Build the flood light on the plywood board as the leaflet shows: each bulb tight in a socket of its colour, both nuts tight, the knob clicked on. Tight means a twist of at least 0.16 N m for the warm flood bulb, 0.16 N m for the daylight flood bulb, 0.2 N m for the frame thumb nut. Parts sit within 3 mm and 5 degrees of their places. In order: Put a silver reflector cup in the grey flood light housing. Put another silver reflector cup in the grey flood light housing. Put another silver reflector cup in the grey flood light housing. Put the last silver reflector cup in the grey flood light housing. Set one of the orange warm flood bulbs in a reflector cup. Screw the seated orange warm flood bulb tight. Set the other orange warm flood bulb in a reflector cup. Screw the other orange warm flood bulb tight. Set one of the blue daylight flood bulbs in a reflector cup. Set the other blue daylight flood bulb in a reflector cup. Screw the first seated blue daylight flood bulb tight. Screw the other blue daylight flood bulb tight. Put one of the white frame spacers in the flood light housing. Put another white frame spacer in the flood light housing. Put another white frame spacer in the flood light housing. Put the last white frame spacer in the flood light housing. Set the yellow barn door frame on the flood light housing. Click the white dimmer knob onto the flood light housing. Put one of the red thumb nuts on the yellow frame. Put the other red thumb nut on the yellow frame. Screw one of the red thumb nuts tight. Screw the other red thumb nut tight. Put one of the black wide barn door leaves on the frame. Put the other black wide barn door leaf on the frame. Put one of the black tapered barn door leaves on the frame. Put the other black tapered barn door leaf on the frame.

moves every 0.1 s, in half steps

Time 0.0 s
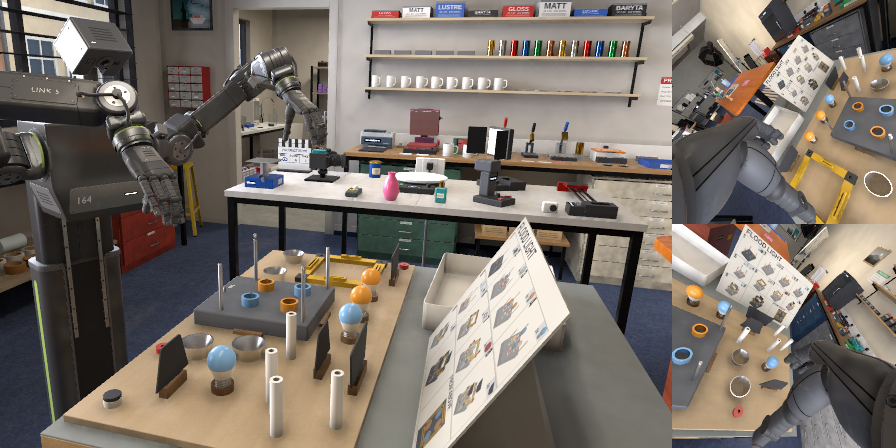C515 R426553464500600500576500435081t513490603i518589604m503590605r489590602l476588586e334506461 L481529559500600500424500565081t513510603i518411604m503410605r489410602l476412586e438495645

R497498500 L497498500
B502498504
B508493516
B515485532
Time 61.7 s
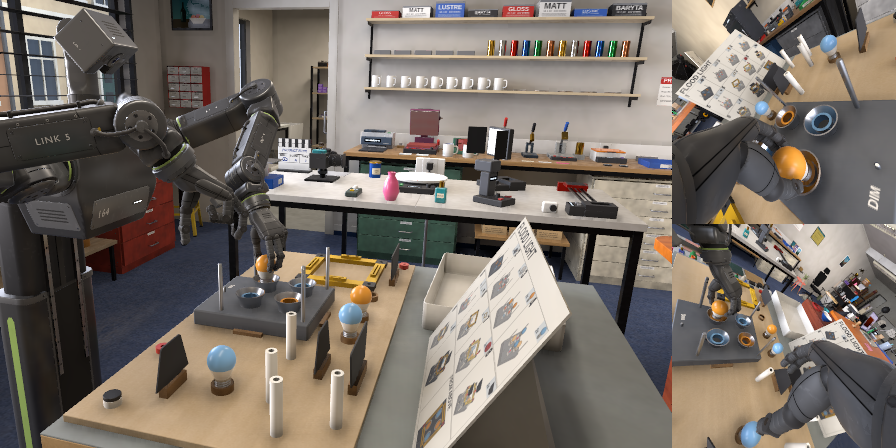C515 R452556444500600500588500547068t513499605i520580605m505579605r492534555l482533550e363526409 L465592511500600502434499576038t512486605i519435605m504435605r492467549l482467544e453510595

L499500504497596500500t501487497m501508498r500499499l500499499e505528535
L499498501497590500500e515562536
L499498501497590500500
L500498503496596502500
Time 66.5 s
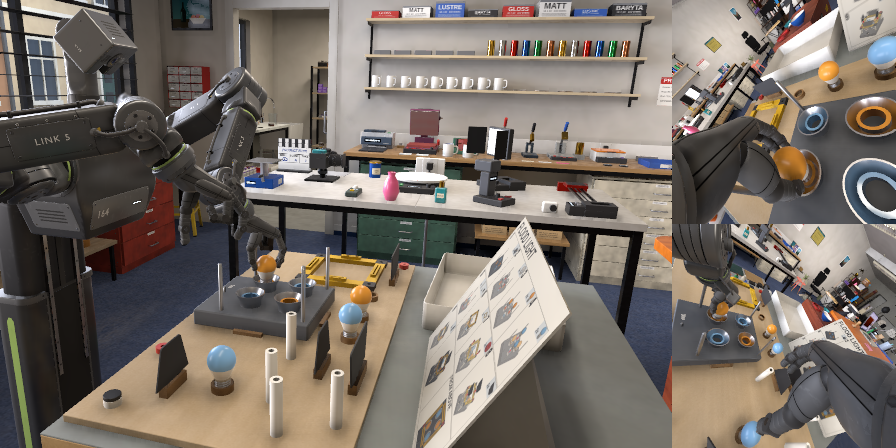C515 R452556444500600500588500547068t513499605i520580605m505579605r492534555l482533550e363525409 L465592511500600501414500450038t513487604i520436605m505436605r492467554l482467548e445503560

L497498503499628501500t500486498i500506499m500506499r500500498l501500498e536508605
L497498503499630501500r500500498e544526623
L497498503499630501500r500500498l501500498
L499498504499630499500r500500498l500500498
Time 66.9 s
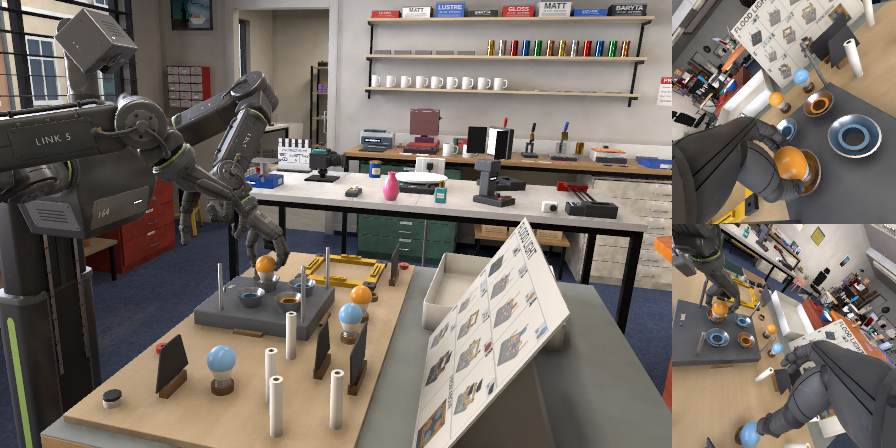C515 R452556444500600500588500547068t513499605i520580605m505579605r492534555l482533550e363525409 L465592511499600501405499530038t513486604i520436605m505436605r492467551l483467546e451505578

L497500503499630499500e515526610
L497500503500628500500r500500498l500500498e515540604
L499500504499616501500e513544586
L499500504499602501500
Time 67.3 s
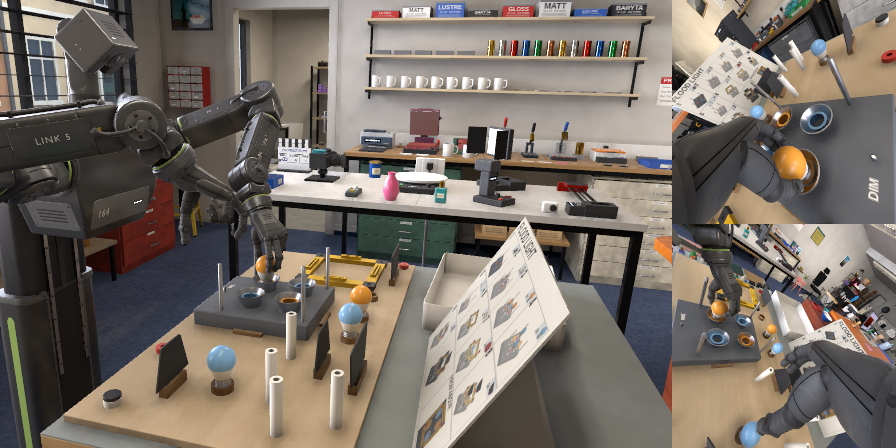C515 R452556444500600500588500547068t513499605i520580605m505579605r492534555l482533550e363526409 L465592511500600502447498585037t512485604i520435605m505435605r492467549l482467544e453510595

L500498503496592502500e504520531
L500498500497588500500t500488498i499508499m501508498r500499499l500499499e514554535
L500498500496588502500
L500498503496592502500
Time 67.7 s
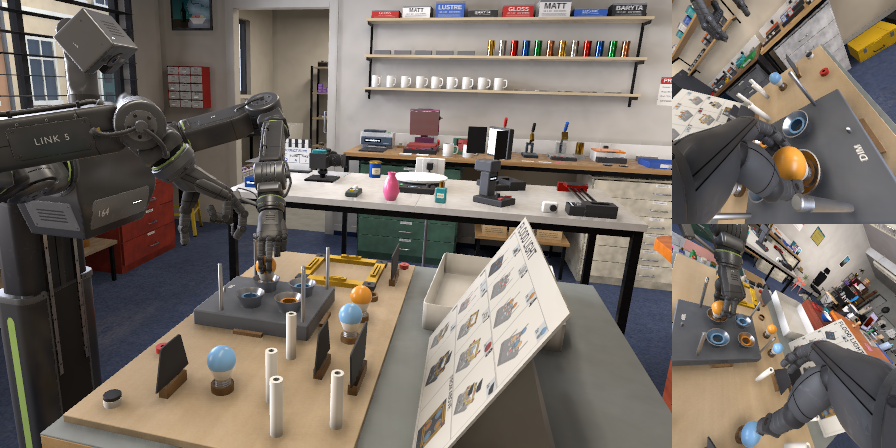C515 R452556444500600500588499547068t513499605i520580605m505579605r492534555l482533550e363525409 L465592511500600501495499600037t512486604i520436605m505436605r492466548l482466543e455517601

L499500504497604503500
L499500504499618501500
L497500503499626501500i499506500m500507499r500499499l500499500e518578443
L497498503497622503500
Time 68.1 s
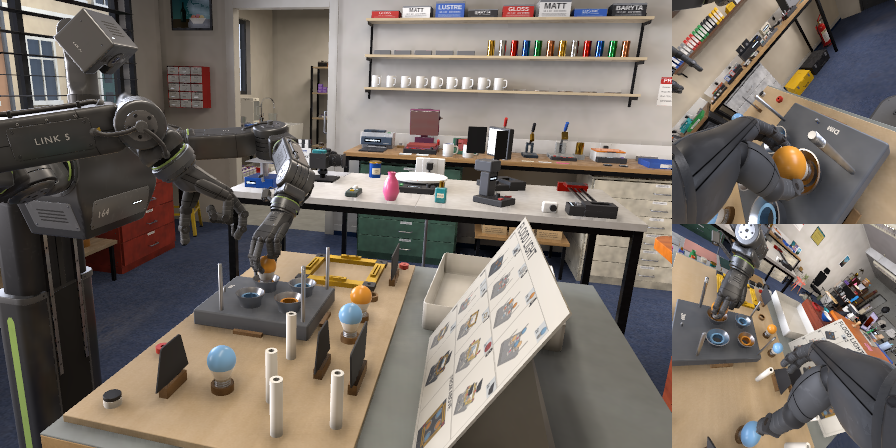C515 R452556444500600500588500547068t513499605i520580605m505579605r492534555l482533550e363526409 L465592511500600501557499582038t512486604i520435605m505435605r492466548l482465543e458534599

L497498503497586503500
hold
Li499507499r499499500
hold
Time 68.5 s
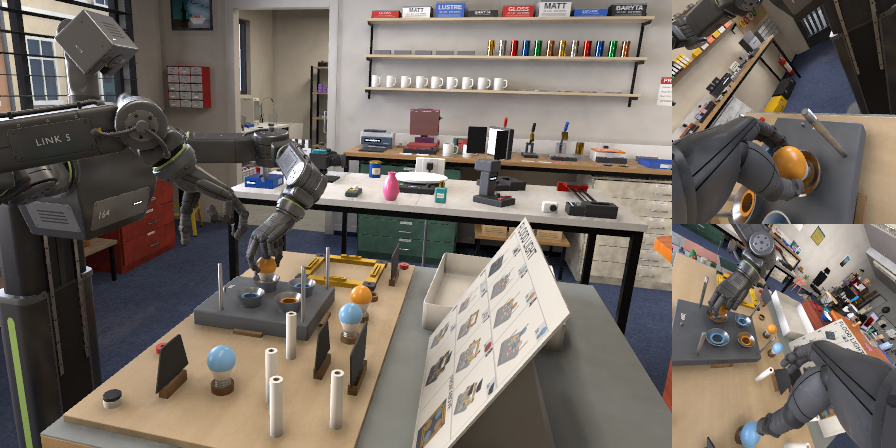C515 R452556444500600500588500547068t513499605i520580605m505579605r492534555l482533550e363526409 L465592511499600500578501563038t512486604i520436606m505435605r492465547l482465543e459538592

hold
Li499506499
Lt500494499i500503499m500503499
L497498503500492497500t500501500i500499500m500499500
L499498501500456497500
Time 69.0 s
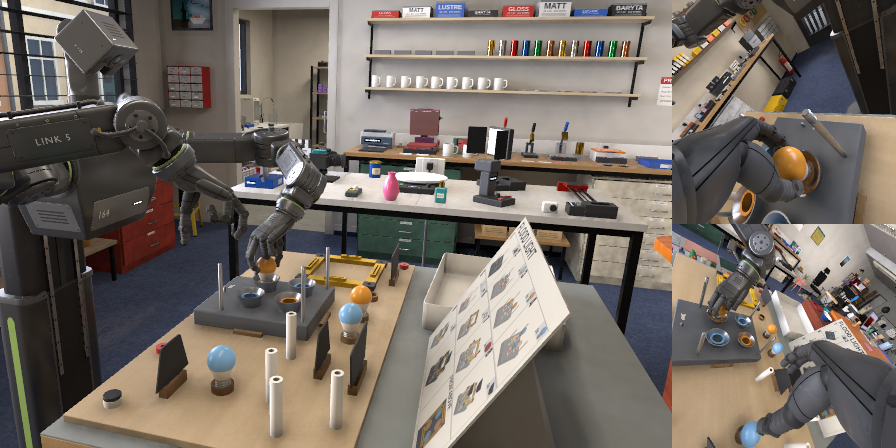C515 R452556444500600500588500547068t513499605i520580605m505579605r492534555l482533550e363526409 L465592511500600500578500563039t512487604i521435605m505435605r491464547l482465543e459538592

L499498501501416499500t500501500i500498500m500498500e492468555
L499498504500386500500t501501500i500498500m500498500
L499498504497376500500t501502500i500497500m500497500e482420554
L497498503496384499500m500498500
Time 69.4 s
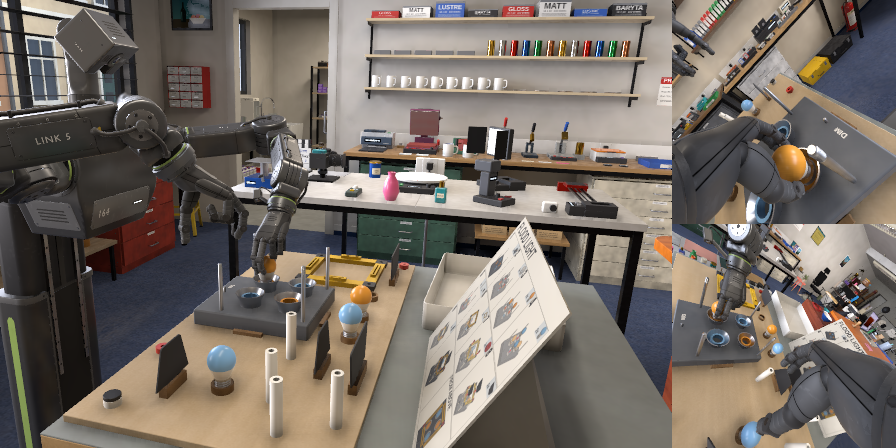C515 R452556444500600500588500547068t513499605i520580605m505579605r492534555l482533550e363525409 L466593511501600502533498594043t512488604i521433606m505432605r491464547l482465543e457531601

L497496500496396499500r500500501l500500501
L496498502497406500500l500502502e477402478
L494498503499408501500r500502505l500501502e490458488
L494498503497404500500r500500504l501502504
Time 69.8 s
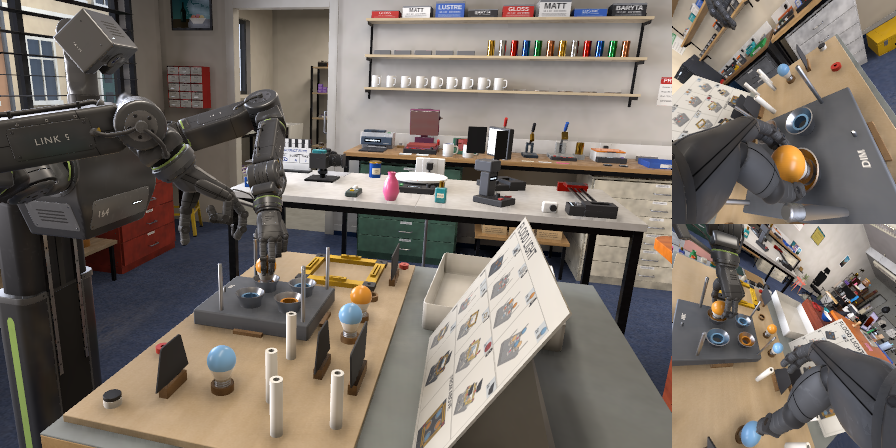C515 R452556444500600500588500547068t513499605i520580605m505579605r492534555l482533550e363526409 L465593511500600502470498595046t512490604i520431606m505431605r491466550l481466545e454515600

L499496501496394499500i499500500r500501503l500500503
L501494501496384496500r500500502
L501494499497374497500l500500501e513514436
L500496497497370497500r500500502l500500501e504486402
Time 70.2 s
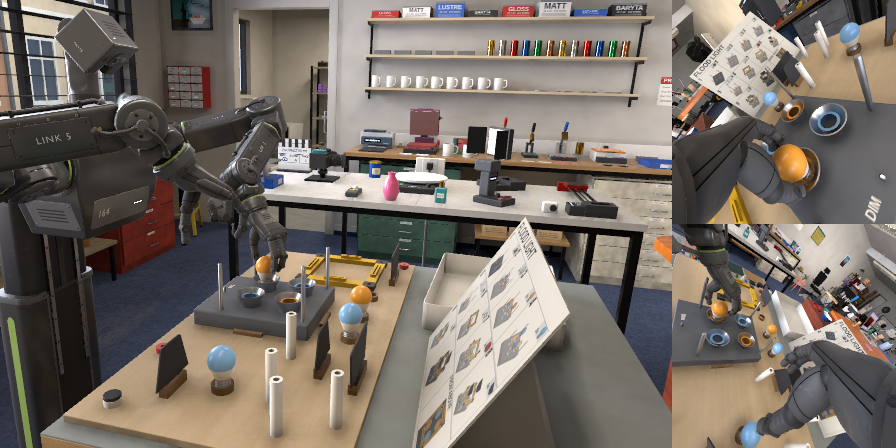C515 R452556444500600500588500547068t513499605i520580605m505579605r492534555l482533550e363525409 L465592511499600500418499557046t512490604i520431606m505431605r491466553l481467548e456519596

L497498497499368499500i500501500m500501500l501500501e483446366
L497498500500370497500r500500502l501500501e464426351
L499496501503368497500e444416346
L499496504503368497500l500500501e435434352
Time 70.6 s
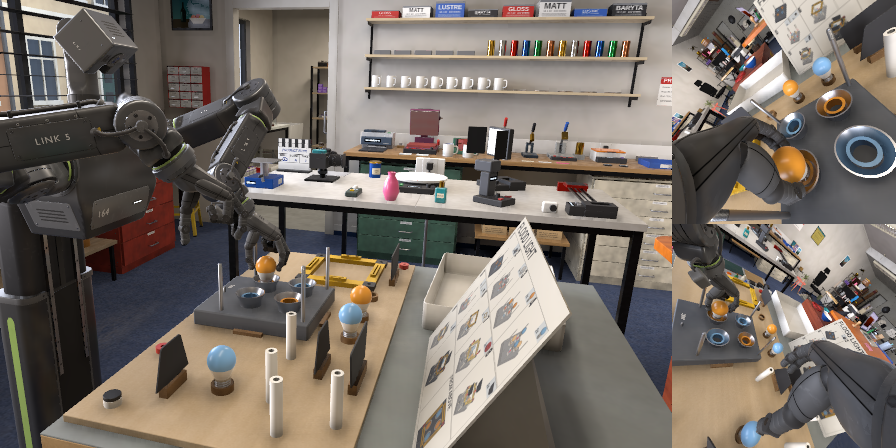C515 R452556444500600500588500547068t513499605i520580605m505579605r492534555l482533550e363525409 L465593511499600499401499486045t512490604i520432606m505432605r491466555l482467549e452509574

L500496506503368497500e448470377
L499496504501368499500e449488390
L497498503503390500500e457496414
L497496500501430501500
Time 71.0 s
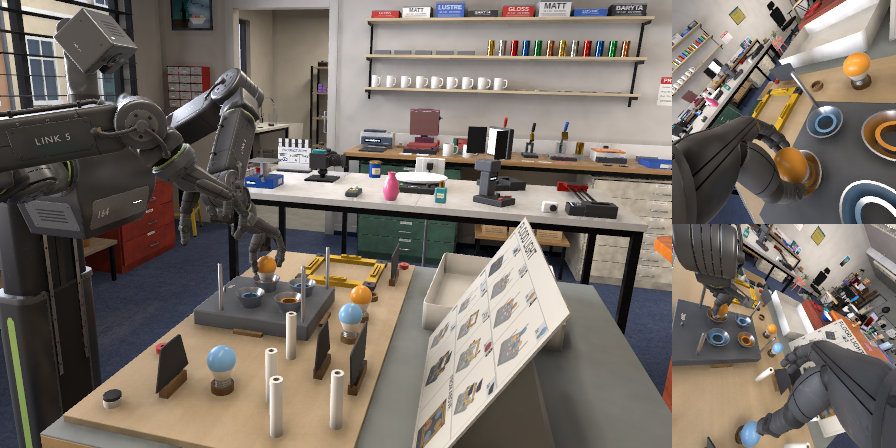C515 R452556444500600500588500547068t513499605i520580605m505579605r492534555l482533550e363525409 L465593511500600500433500426045t512490604i520432606m505432605r491466555l482467549e444504556

L496496499
L496498502
hold
hold
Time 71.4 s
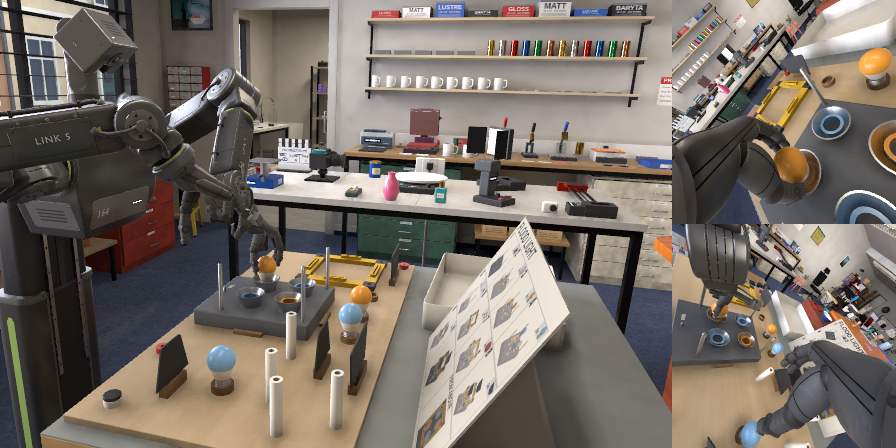C515 R452556444500600500588500547068t513499605i520580605m505579605r492534555l482533550e363525409 L465592511500600500439500420045t512490604i520432606m505432605r491466555l482467549e442504552

hold
hold
L499498501500502500500t500495500i500505500m500505500l501501501
hold
L499498504500504500500t500495500i500505500m500505500
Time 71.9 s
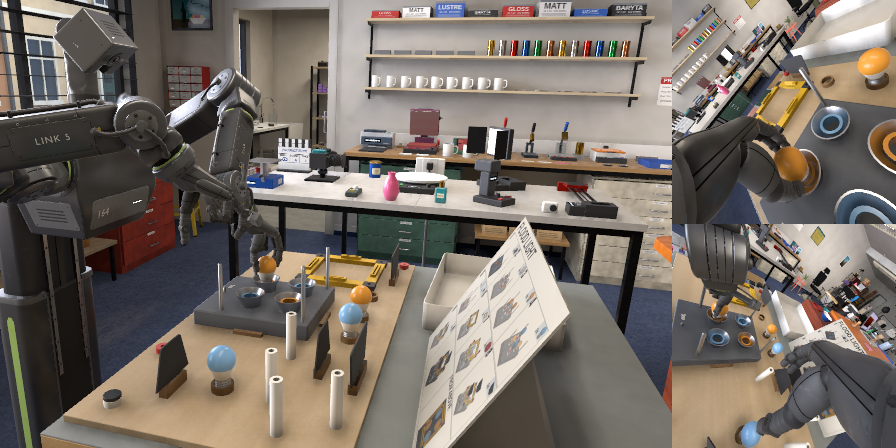C515 R452556444500600500588500547068t513499605i520580605m505579605r492534555l482533550e363525409 L465592511500600500439500421040t512488604i520435606m505435606r491466555l482467550e442504552

L499500504500512500500i500502500m500502500
L497500503500546500500t501487498i500506499m500506498r500500498l500500498e521506533
L499500501500586500500t502478496i499510498m500510497e530502558
L499500501499616499500t502475494i499512497m500511496r500500497l501500498
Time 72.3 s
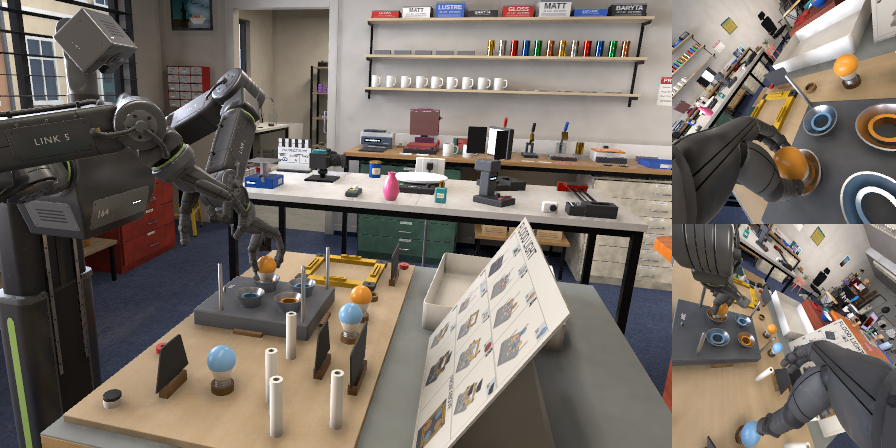C515 R452556444500600500588499547068t513499605i520580605m505579605r492534555l482533550e363525409 L465593511500600501423500436038t513486604i520436605m505436605r491466554l482467549e444504557

L497498503499630499500t501475494i499513497m500513496l501500498
L497498503499634501500r500500498e536508611
L497498503500634500500r500500498l500500498e543526627
L497498503500634500500r500500498l500500498
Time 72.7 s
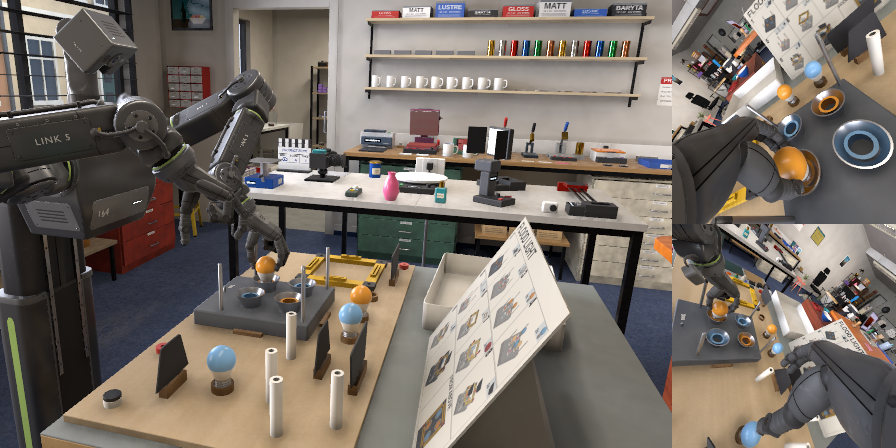C515 R452556444500600500588500547068t513499605i520580605m505579605r492534555l482533550e363526409 L465593511499600501400499506037t512486604i520437605m505437605r492466552l483467547e450504573

L497498503499634499500
L497498503497636500500r500500498l500500498e515530613
L497498503499632501500e515544604
L497498506499620501500e510536577
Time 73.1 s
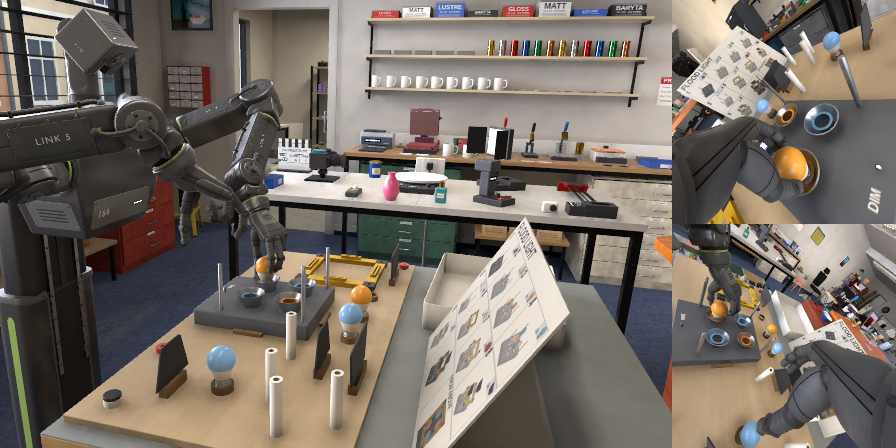C515 R452556444500600500588500547068t513499605i520580605m505579605r492534555l482533550e363526409 L465593511500600502433499574037t512486604i520437605m505436605r492466550l482467545e453509592

L497498506497604500500t503475494r500499498l500499499
L500498503497590500500e507528531
L499498501497588500500e518574536
L499498501497594500500
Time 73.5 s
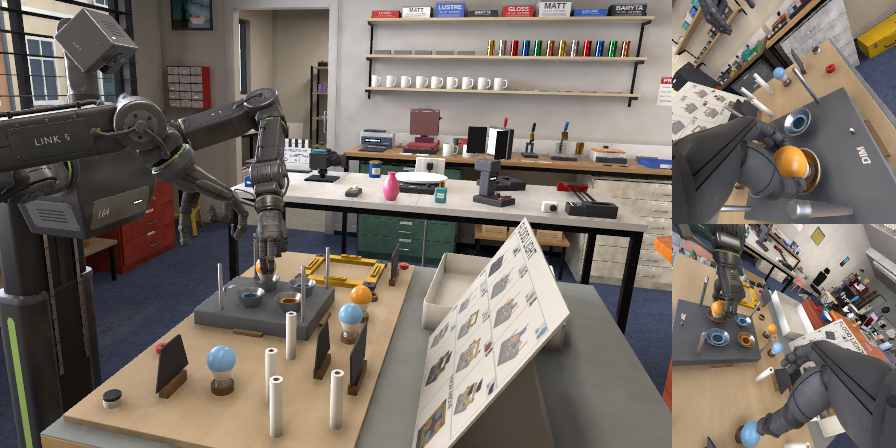C515 R452556444500600500588500547068t513499605i520580605m505579605r492534555l482533550e363526409 L465593511501600502483498598037t515485605i520436605m505437605r492465548l482466544e454514599

R499498504 L497498503497604503500t498476494i499514498r500499499l500499499
L497498503497618503500
L494498503497622503500t494476493i499515497e520592458
L494498503496612502500t491477493r500499499l500499500
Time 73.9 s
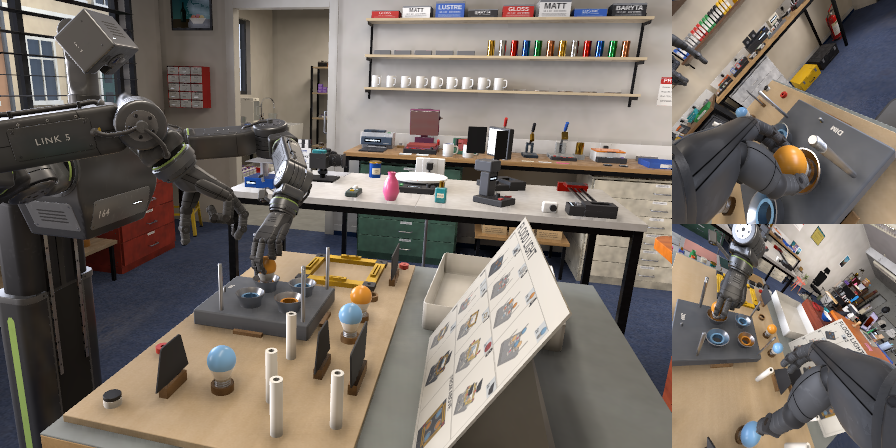C515 R452556444500600500588500547068t513499605i520580605m505579605r492534555l482533550e363526409 L465593511500600501550499586035t521484604i520436605m504437605r492465547l482465543e458533600

L494496503496590502500t489477494
L499496501499562501500
L503496500500538500500t486478493i499511498m501513496
hold
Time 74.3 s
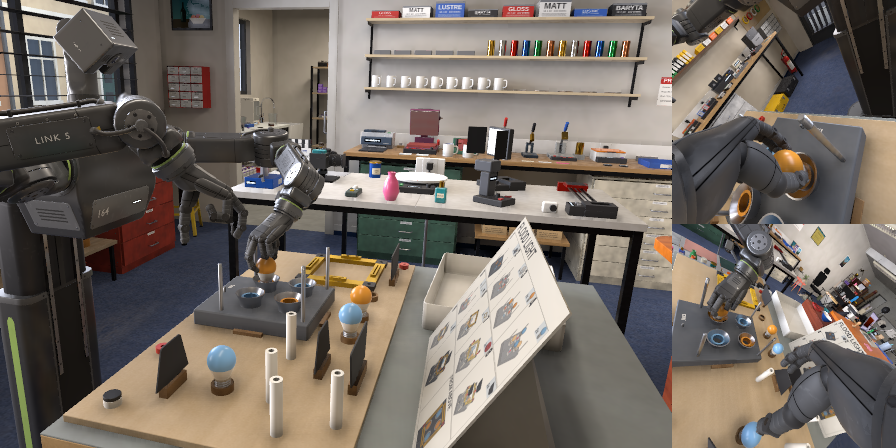C515 R452556444500600500588500547068t513499605i520580605m505579605r492534555l482533550e363525409 L464593512499600500577501564031t521482604i520440605m505437605r492464547l481465543e459539593

Lt484479493i499509498
L507496496500504497500
hold
hold
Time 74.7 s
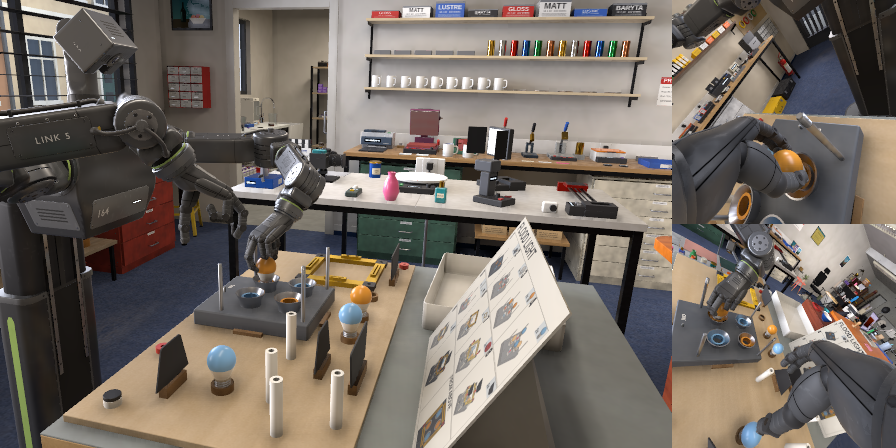C515 R452556444500600500588500547068t513499605i520580605m505579605r492534555l482533550e363525409 L464593512499600500578501562030t522481604i520440605m505437605r492464547l481465543e459539592

R520508513500498500500t500501500i500499500m500499500 L507498496500500497500t489482494i500507498m500512496
R541514530t500505500i500495500m500495500 L507496496500498497500t494492499i500503500m500506499
R570524551500496500500 L507492496t500501500i500499500m500499500
R589532566500496500500t500505500i500495500m500495500 L506484497e501486493
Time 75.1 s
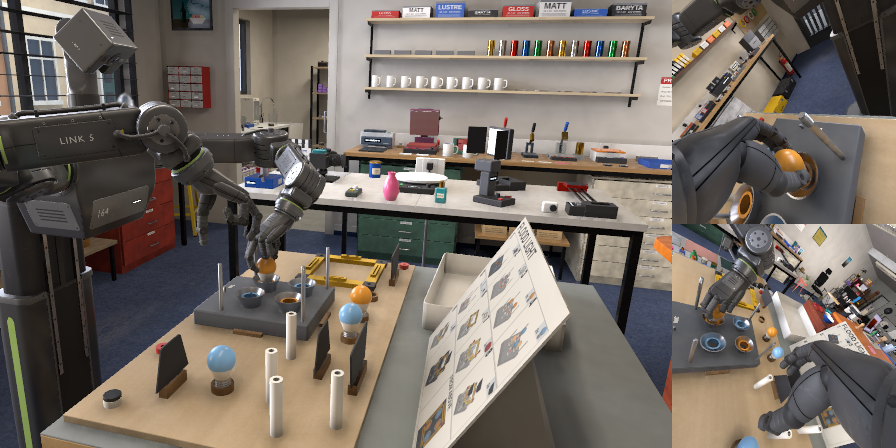C515 R459559449500600500587500549060t513503605i520575605m505575605r492534555l482533550e369524410 L465593511499600500578501563034t524483604i521438605m505435606r492464547l481465543e459539592

R602536578500494500500i500499500m500499500 L504462498t498502500i499499500m500499500e499470499
R605538584500494500500t500508500i499496500m500496499r500500499l500500499 L506438505501496499500t498501500i499499500m500499500
R603538585500494497500t500502500i500499500m500499500r500500501l499500500 L509428528501476499500t499503500i499498500m500497500
R603536585500494497500t500507500i500495500m500496500r500500499l500500499e617496562 L519430553500454500500t495508500i500493500m500494500r500501503l501502502
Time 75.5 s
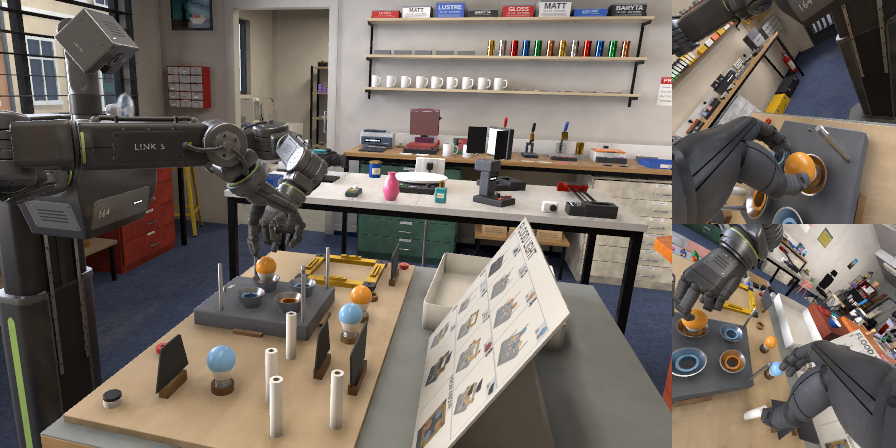C515 R477565462499600500586501552052t513508605i520573605m505572605r492534555l482533550e388521417 L466583513500600500573500568039t522485604i520436605m505433606r492464547l481465543e459534594

R605534587t500497500i500501500m500501500r500500501l500500501 L525438573500434500500t493507500m500496500l500501502
R606534588500494497500i500501500 L531444581500426500500t493505500r500502506l500501504
R608538587m500502500 L533446582500424500500t495502500r500501503l500501503e460460608
R606538583500494497500 L534448581500424500500t497501500l501502503e454462602
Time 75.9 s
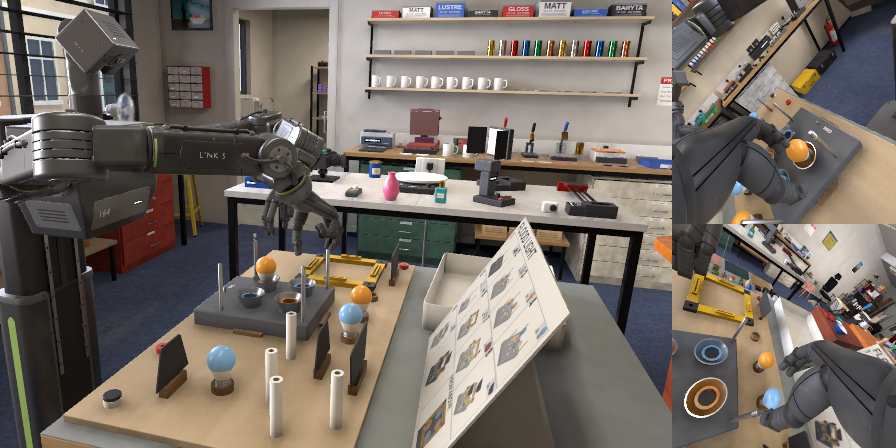C515 R495571477499600500584501554055t513506605i520573605m505573605r492534556l482533550e407522429 L471574526500600500539500592049t515492604i520430605m505430606r492466552l482467547e454527612

R606538583500494497500 L533448580500424500500t498500500r500500502l501501503e451462591
R603540580 L533450580500422500500e446468587
R590556573500496497500 L531448581500422500500e445472580
R574570561 L531448581500422500500r500500502l500500501e445474571
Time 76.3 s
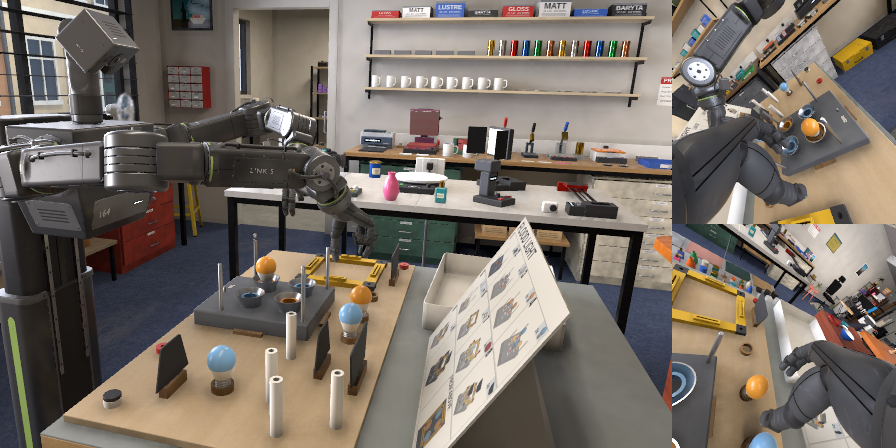C515 R511579490498600500582501557055t513505605i520573605m505573605r492534556l482533551e422529448 L477566540500600500495500600049t513492604i520430605m505430606r492466554l482467549e445521627

R548574539498498496500 L530448580500424500500e447476560
R525564520 L528450575500426500500
R509546505 L523456563500436500500
R500526497500500497500 L519466547500448500500
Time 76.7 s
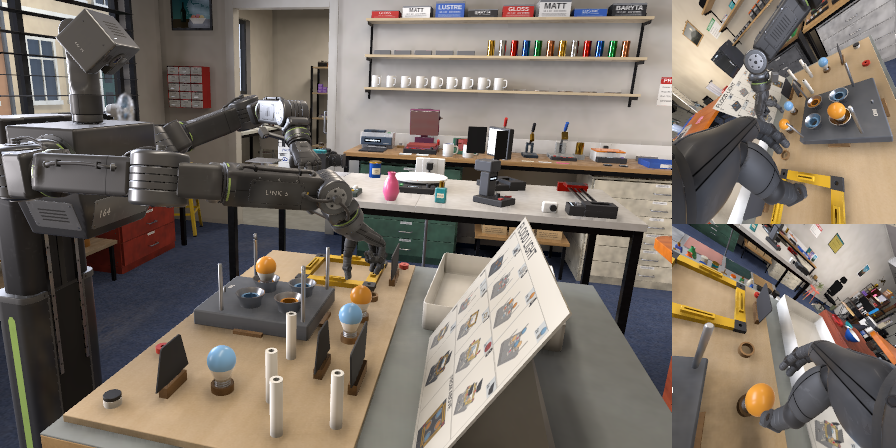C515 R516589494499600500582501558055t513505605i520573605m505573605r492534556l482533551e428537457 L482558552500600499456501590049t513491604i520430605m505430606r492466555l482468550e435518637

R497512497 L511478529500468500500
hold
hold
hold
hold
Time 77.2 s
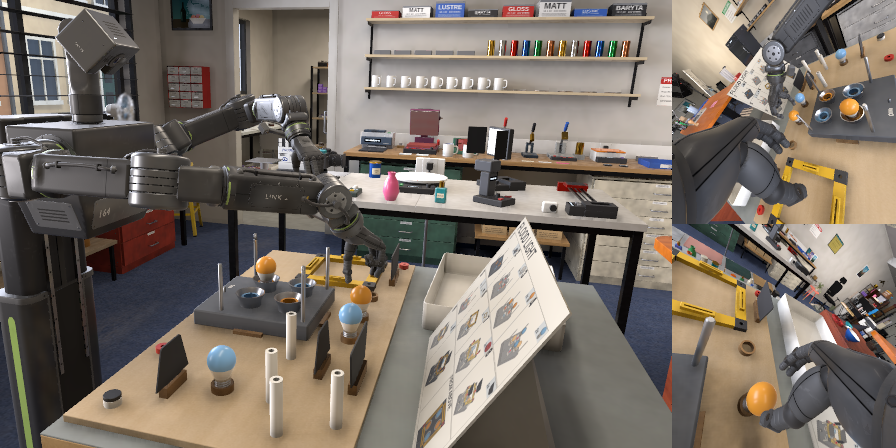C515 R516591494500600500582500558055t513505605i520573605m505573605r492534556l482533551e428538457 L483556555500600499447501585049t513491604i520430605m505430606r492466555l482468550e433518639

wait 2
R494498497 L497498497
L496500496
hold
L496498496
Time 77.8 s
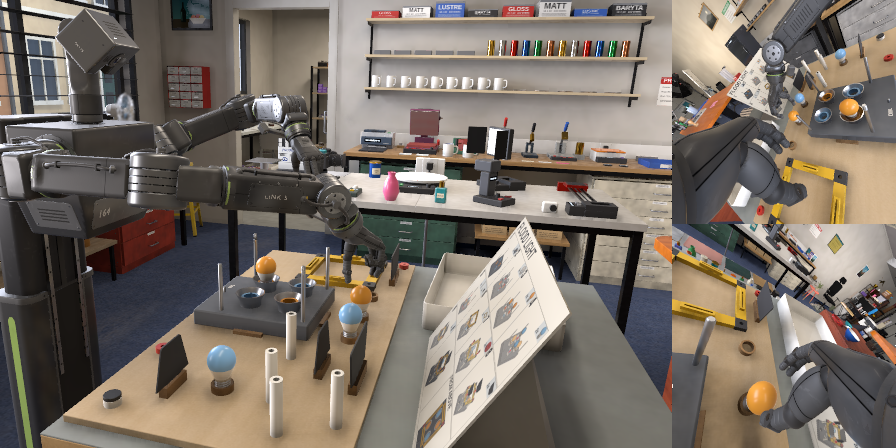C515 R516591494500600500582500558055t513505605i520573605m505573605r492534556l482533551e427538457 L483556555500600499447501585049t513491604i520430605m505430606r492466555l482468550e433518639

L497498497
R496498499
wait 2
R496508499
R496520499
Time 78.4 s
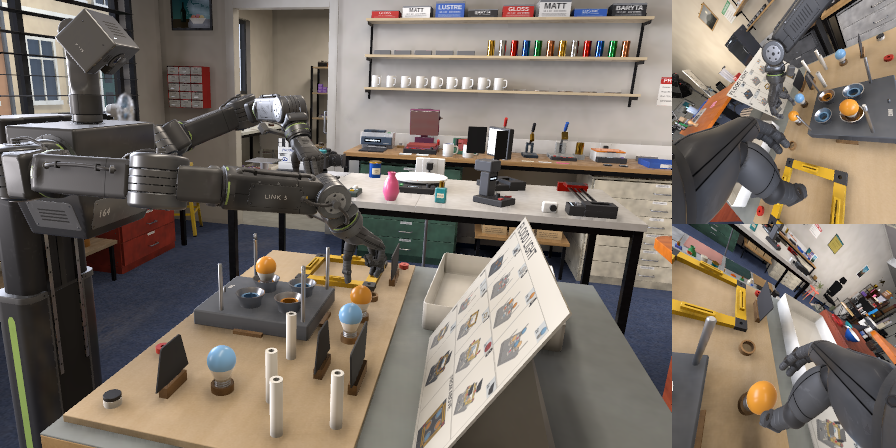C515 R516591494500600500582500558055t513505605i520573605m505573605r492534556l482533551e427538457 L483556555500600499447501585049t513491604i520430605m505430606r492466555l482468550e433518639

R496536499
R496546499
R496546499
R496538499
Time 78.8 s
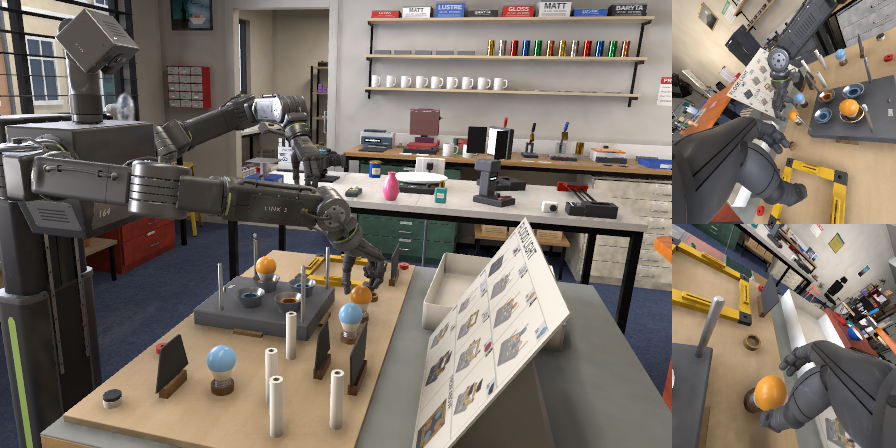C515 R516598494500600500582500558055t513505605i520573605m505573605r492534556l482533551e428542457 L483556555500600499447501585049t513491604i520430605m505430606r492466555l482468550e433518639

R496526499
R496514499
R496506499
hold
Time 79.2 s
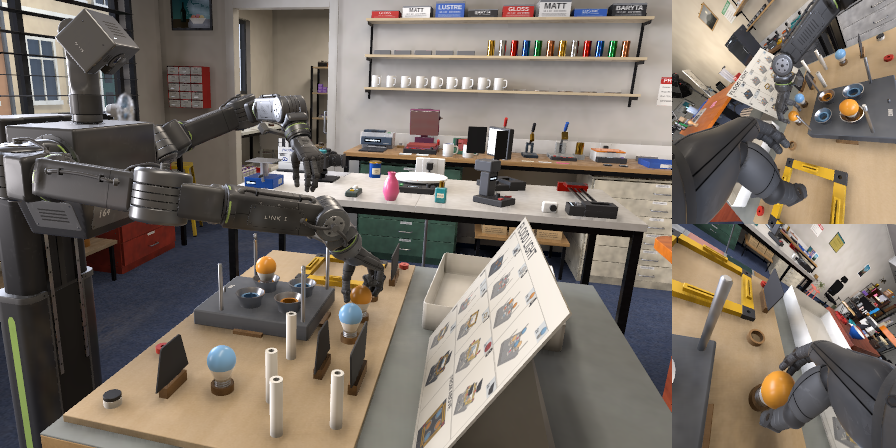C515 R516601494500600500582500558055t513505605i520573605m505573605r492534556l482533551e428544458 L483556555500600499447501585049t513491604i520430605m505430606r492466555l482468550e433518639

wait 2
Rt500505500i500495500m500495500
hold
Ri500495500m500495500
Rt500504500i500495500m500495500
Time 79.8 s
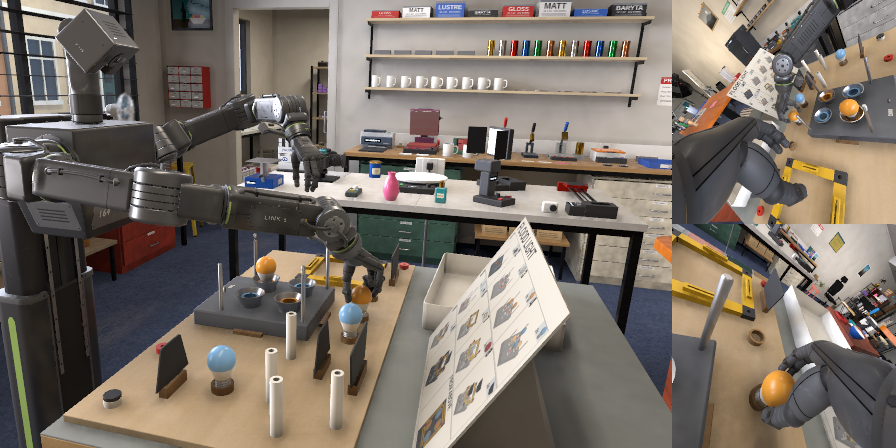C515 R516601493500600500582500558047t513510605i520568605m505569605r492534556l482533551e428544458 L483556555500600499447501585049t513491604i520430605m505430606r492466555l482468550e433518639

Rt500504500i500495500m500495500
Rt500504500i500495500m500495500
Rt500499500i500495500m500498500
Rt500502500i500499500
